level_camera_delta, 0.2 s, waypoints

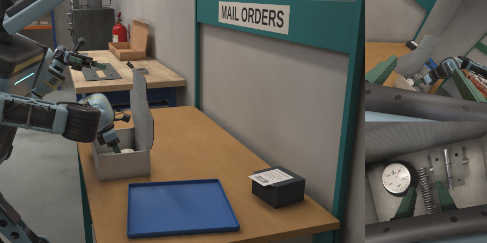R -236 587 1442, 34 93 12, 31 0 -95, 39. L -377 290 1723, 72 7 -69, -64 -32 -70, 110. Base. Camera 1421, 0 30 95, 100 1 0

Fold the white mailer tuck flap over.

R504476500501500496500 L500500500
